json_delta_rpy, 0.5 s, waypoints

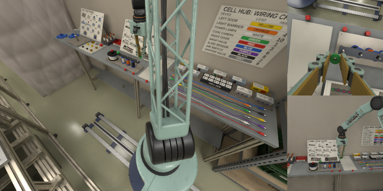R 514 -489 149, -1 -1 -100, 100 7 -1, 27. Base. Camera 25 148 612, 37 -51 -77, -81 -59 0

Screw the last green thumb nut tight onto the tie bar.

{"arm": {"position": {"x": 23.4, "y": 17.5, "z": -5.8}, "rotation": {"roll": 0.1, "pitch": -0.5, "yaw": 24.9}, "grip": 0.10}, "base": {"forward": -0.1, "left": -0.1, "turn_left": 0.0}}
